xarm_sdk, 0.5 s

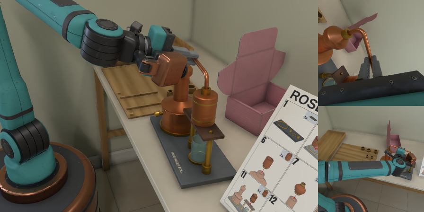R 569 -336 267, 96 9 -26, 27 -10 96, 9. Camera 324 -1004 531, 21 84 -49, 97 -23 2
arm.set_servo_cartesian([568.9, -336.0, 267.3, 105.0, -7.0, 93.7])
arm.set_gripper_position(67)

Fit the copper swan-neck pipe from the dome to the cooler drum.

arm.set_servo_cartesian([556.4, -337.5, 272.1, 105.1, -7.1, 93.7])
arm.set_gripper_position(183)
